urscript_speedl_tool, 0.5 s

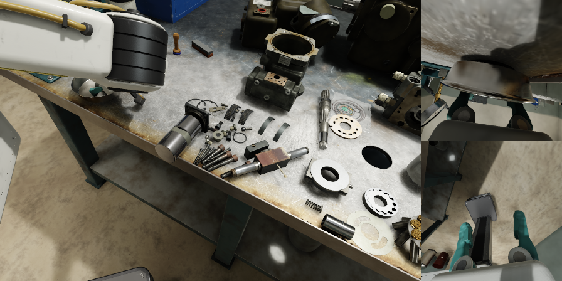R 113 202 -134, 0 100 0, 27 0 -96, 72. L -296 496 616, -66 61 43, -55 0 -84, 50. Camera 530, 4 76 64, 100 -5 0

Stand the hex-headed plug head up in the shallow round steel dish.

speedl(in_tool([0.000, 0.000, 0.000, 0.00, 0.00, 0.00]), a=5) # right
rq_move(0) # right
speedl(in_tool([-0.001, 0.001, 0.001, 0.01, 0.00, 0.01]), a=5) # left
rq_move(255) # left
